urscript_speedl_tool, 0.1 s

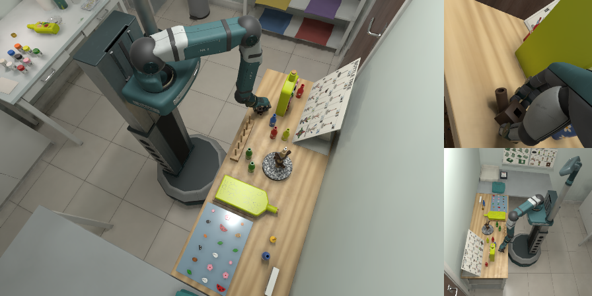R 152 1140 732, 0 100 5, 97 -1 22, 31, tips 15 24 125, 21 70 126, 4 69 125. Base. Camera 1163, -5 91 40, 100 6 0

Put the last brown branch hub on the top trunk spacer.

speedl(in_tool([0.000, 0.000, 0.000, -0.07, -0.57, -0.82]), a=5)
rq_move(172)
set_thumb([0.000, 0.000, 0.000])
set_index([0.000, 0.000, 0.000])
set_middle([0.000, 0.000, 0.000])
set_base([0.000, 0.000, 0.00])
